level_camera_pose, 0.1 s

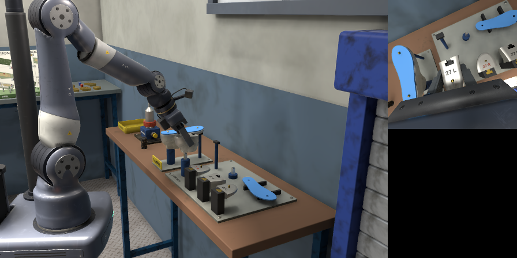R -23 399 1186, 48 86 18, 36 0 -93, 42. Base. Camera 1389, 0 29 96, 100 0 0
R494600546548586518536500407042 B500500500

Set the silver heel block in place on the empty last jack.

R494601546548586518536500407032
